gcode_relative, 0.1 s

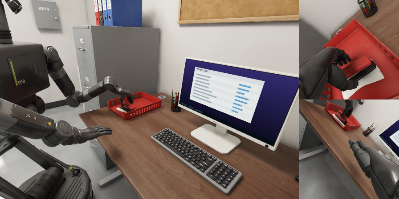R 433 -123 800, 8 21 -97, 33 92 22, 29, tips 56 104 75, 27 143 97, 4 153 102, -18 145 97, -40 123 85. L 469 369 789, 7 9 -99, -66 -74 -11, 58, tips 15 -10 124, 22 -83 126, 3 -83 125, -13 -84 122, -27 -86 109. Camera 749 -667 1285, -10 91 -39, 99 12 2

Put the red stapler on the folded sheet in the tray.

T1 G91 G1 X0.0 Y0.0 Z0.0 A0.0 B0.0 C0.0 S29.1
T2 G91 G1 X0.7 Y-0.7 Z14.2 A0.0 B0.0 C0.0 S58.2
